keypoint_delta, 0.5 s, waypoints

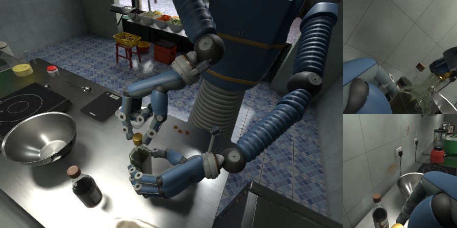R -72 415 322, -16 85 -51, -96 -1 28, 11, tips 28 48 198, 29 100 199, 11 70 117, -19 65 104. L -66 564 315, -80 34 50, 54 0 84, 55, tips 28 -37 197, 36 -118 200, 7 -118 199, -22 -116 194. Camera 708, 5 71 71, 100 -7 0

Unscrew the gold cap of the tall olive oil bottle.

R461498501562500514584501486t500527491i504475492m500500490r500501491 L499500501493500487508500512t502467491i500523495m500510498r500504499
